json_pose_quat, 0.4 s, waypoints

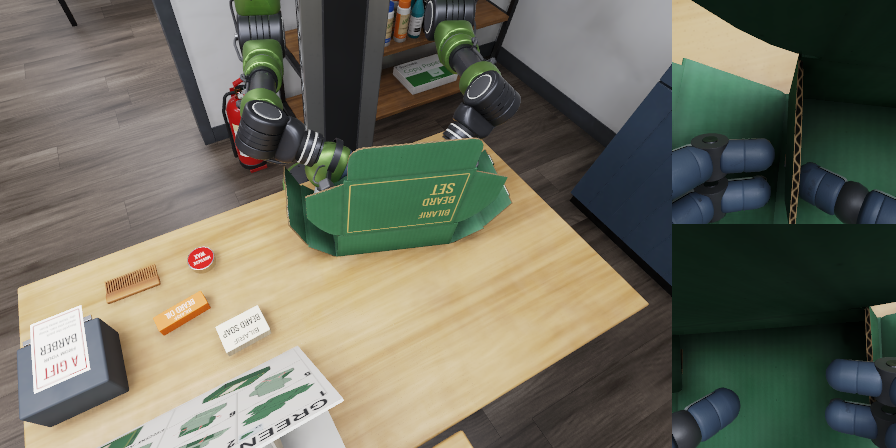R 562 -80 918, 37 41 -83, 5 -90 -43, 43, tips 0 -31 130, 12 29 131, -12 28 130. L 561 108 874, 47 0 -88, 0 -100 0, 10, tips 0 13 128, 12 -13 130, -12 -14 131. Base. Camera 991 -194 1517, -56 10 -82, 15 99 1
{"right": {"position": [0.562, -0.080, 0.918], "rotation": [0.219, -0.957, 0.015, -0.190], "gripper": 0.043, "thumb": [0.000, -0.031, 0.130], "index": [0.012, 0.029, 0.131], "middle": [-0.012, 0.028, 0.130]}, "left": {"position": [0.561, 0.108, 0.874], "rotation": [0.002, -0.970, 0.000, -0.243], "gripper": 0.010, "thumb": [0.000, 0.013, 0.128], "index": [0.012, -0.013, 0.130], "middle": [-0.012, -0.014, 0.131]}, "base": [0.000, 0.000, 0.000]}

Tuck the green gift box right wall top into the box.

{"right": {"position": [0.563, -0.078, 0.913], "rotation": [0.225, -0.956, 0.015, -0.189], "gripper": 0.047, "thumb": [0.000, -0.032, 0.130], "index": [0.012, 0.030, 0.131], "middle": [-0.012, 0.035, 0.133]}, "left": {"position": [0.540, 0.108, 0.934], "rotation": [-0.016, -0.978, 0.012, -0.208], "gripper": 0.047, "thumb": [0.000, 0.033, 0.130], "index": [0.012, -0.030, 0.131], "middle": [-0.012, -0.030, 0.131]}}
